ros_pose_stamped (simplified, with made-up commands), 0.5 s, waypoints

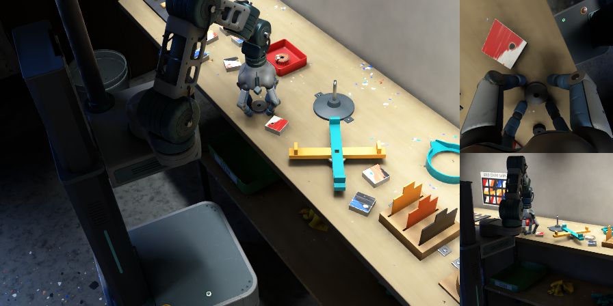R 375 14 838, 0 0 -100, -39 92 0, 61, tips 0 -40 158, 40 0 157, 0 40 158, -40 0 158. Base. Camera -104 -1188 1961, 21 67 -71, 92 -38 -9
pose: {position: {x: 0.3755, y: 0.0138, z: 0.8381}, orientation: {x: -0.197, y: 0.980, z: 0.000, w: 0.001}}
gripper: {position: 0.0610}
thumb: {thumb_x: 0.0000, thumb_y: -0.0396, thumb_z: 0.1575}
index: {index_x: 0.0404, index_y: 0.0000, index_z: 0.1573}
middle: {middle_x: 0.0000, middle_y: 0.0404, middle_z: 0.1577}
ring: {ring_x: -0.0397, ring_y: 0.0000, ring_z: 0.1576}
base: {forward: 0.0000, left: 0.0000, turn_left: 0.000}

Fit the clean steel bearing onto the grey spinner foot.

pose: {position: {x: 0.3758, y: 0.0138, z: 0.8383}, orientation: {x: -0.196, y: 0.981, z: 0.000, w: 0.002}}
gripper: {position: 0.0259}
thumb: {thumb_x: 0.0000, thumb_y: -0.0214, thumb_z: 0.1577}
index: {index_x: 0.0238, index_y: 0.0000, index_z: 0.1575}
middle: {middle_x: 0.0000, middle_y: 0.0229, middle_z: 0.1578}
ring: {ring_x: -0.0222, ring_y: 0.0000, ring_z: 0.1578}
